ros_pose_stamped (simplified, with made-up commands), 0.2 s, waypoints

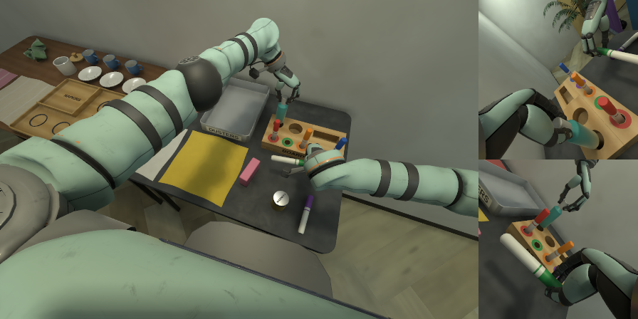R 413 -87 120, 9 -6 -99, 100 3 9, 14, tips 13 27 104, 17 53 105, 3 54 105. L 603 27 172, 0 0 -100, 2 100 0, 13, tips 13 -25 105, 17 -50 106, 4 -51 105. Base. Head 17 57. Camera 86 20 639, 47 16 -87, 29 -96 -2
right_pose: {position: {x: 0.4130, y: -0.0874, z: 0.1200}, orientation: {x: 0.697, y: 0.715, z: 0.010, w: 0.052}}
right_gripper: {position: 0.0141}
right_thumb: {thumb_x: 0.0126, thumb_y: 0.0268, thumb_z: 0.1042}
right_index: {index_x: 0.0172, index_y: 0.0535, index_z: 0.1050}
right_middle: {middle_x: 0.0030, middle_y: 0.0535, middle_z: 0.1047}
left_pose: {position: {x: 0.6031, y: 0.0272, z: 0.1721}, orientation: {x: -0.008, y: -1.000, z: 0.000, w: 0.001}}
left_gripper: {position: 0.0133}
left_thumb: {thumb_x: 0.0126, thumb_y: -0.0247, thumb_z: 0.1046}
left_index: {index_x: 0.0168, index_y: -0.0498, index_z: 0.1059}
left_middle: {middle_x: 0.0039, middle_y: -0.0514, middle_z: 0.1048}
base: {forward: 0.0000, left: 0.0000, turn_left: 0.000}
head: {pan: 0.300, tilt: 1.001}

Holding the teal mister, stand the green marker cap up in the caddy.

right_pose: {position: {x: 0.4207, y: -0.0819, z: 0.1290}, orientation: {x: 0.664, y: 0.740, z: 0.006, w: 0.110}}
right_gripper: {position: 0.0002}
right_thumb: {thumb_x: 0.0136, thumb_y: 0.0395, thumb_z: 0.0998}
right_index: {index_x: 0.0175, index_y: 0.0457, index_z: 0.1024}
right_middle: {middle_x: 0.0033, middle_y: 0.0492, middle_z: 0.1031}
left_pose: {position: {x: 0.6033, y: 0.0268, z: 0.1724}, orientation: {x: -0.008, y: -1.000, z: -0.001, w: 0.001}}
left_gripper: {position: 0.0001}
left_thumb: {thumb_x: 0.0140, thumb_y: -0.0435, thumb_z: 0.0980}
left_index: {index_x: 0.0165, index_y: -0.0366, index_z: 0.1009}
left_middle: {middle_x: 0.0042, middle_y: -0.0458, middle_z: 0.1025}
base: {forward: 0.0000, left: 0.0001, turn_left: 0.000}
